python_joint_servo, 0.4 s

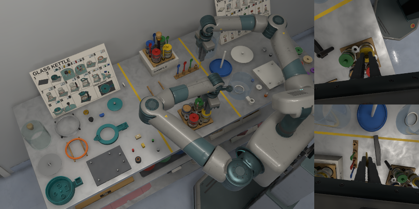R joints 99 38 -91 92 -83 94 -18, 652 -221 964, 0 0 -100, -95 31 0, 6. L joints 95 12 -94 121 -87 85 -10, 421 -29 891, 0 1 -100, -87 49 1, 13. Torso joints 629. Base. Camera 12 711 2291, 38 -35 -86, -68 -73 0
right.servo_j([1.719, 0.657, -1.582, 1.606, -1.454, 1.639, -0.308])
right.gripper.move(0.006)
left.servo_j([1.663, 0.214, -1.643, 2.118, -1.520, 1.484, -0.180])
left.gripper.move(0.013)
torso.move(0.629)
base.move(0.000, 0.000, 0.000)

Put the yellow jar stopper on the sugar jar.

right.gripper.move(0.000)
left.servo_j([1.648, 0.212, -1.656, 2.119, -1.542, 1.477, -0.176])
left.gripper.move(0.007)
